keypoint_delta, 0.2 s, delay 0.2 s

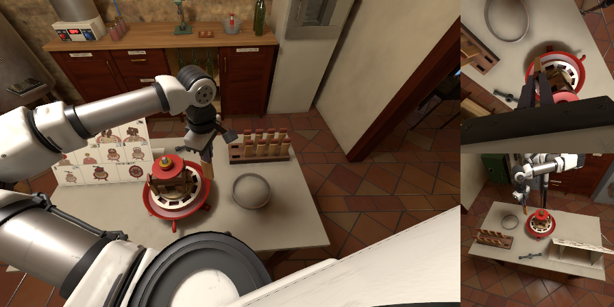R -67 413 327, 0 100 0, -38 0 -92, 8. Base. Camera 694, 0 77 63, 100 0 0

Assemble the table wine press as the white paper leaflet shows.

R406514432499500488501499506 B500500500
